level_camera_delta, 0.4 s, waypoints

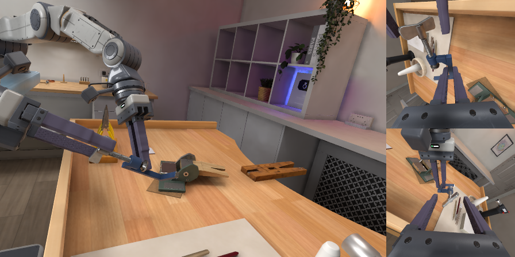R -135 152 343, 82 43 38, 56 -52 -64, 66. L -73 207 413, 35 83 -43, -57 55 61, 11. Camera 321, 4 27 96, 99 -14 0

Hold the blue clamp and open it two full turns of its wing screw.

R500499500543522520448 L500499500500500500489
